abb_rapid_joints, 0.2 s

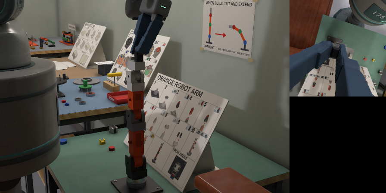R joints 22 20 120 -9 58 -17, 361 -167 413, -34 -1 -94, -3 100 0, 13. Torso joints 319. Base. Camera -67 -1065 567, 43 86 -27, 89 -45 0
MoveAbsJ [21.5,20.5,120.3,-9.1,58.1,-16.9], vmax, fine, tool0;
g_MoveTo 12.5;
Set_torso [319.4];
Set_base [0.0,0.0,0.0];

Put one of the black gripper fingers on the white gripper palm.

MoveAbsJ [21.6,20.5,119.8,-8.5,58.6,-17.5], vmax, fine, tool0;
g_MoveTo 0.0;
Set_base [0.1,0.0,0.0];
